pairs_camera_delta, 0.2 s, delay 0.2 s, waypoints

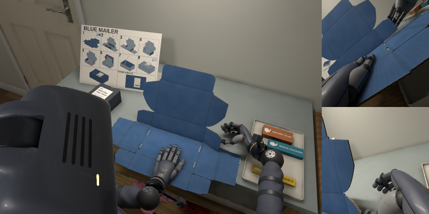R 258 112 984, -80 8 59, 36 -73 59, 52, tips 15 13 124, 21 80 126, 4 80 125, -13 81 122, -28 82 109. L 41 268 960, 17 34 92, -31 91 -28, 29, tips 54 -104 74, 26 -143 97, 4 -154 102, -17 -145 97, -40 -123 85. Base. Camera 1601, 1 -72 -69

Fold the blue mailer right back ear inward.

R: position x=-30 y=+13 z=-29 rotation rx=-0.3 ry=-0.2 rz=+0.3 thumb thumb_x=+0 thumb_y=+0 thumb_z=+0 index index_x=+0 index_y=+0 index_z=+0 middle middle_x=+0 middle_y=+0 middle_z=+0 ring ring_x=+0 ring_y=+0 ring_z=+0 little little_x=+0 little_y=+0 little_z=+0 | L: position x=-1 y=+10 z=+11 rotation rx=-3.0 ry=-1.1 rz=+1.9 grip=-4 thumb thumb_x=+2 thumb_y=+1 thumb_z=+1 index index_x=+3 index_y=+4 index_z=+4 middle middle_x=+1 middle_y=+7 middle_z=+8 ring ring_x=+2 ring_y=+3 ring_z=+4 little little_x=+0 little_y=+1 little_z=+2 | base forward=+0 left=+0 turn_left=+0.0
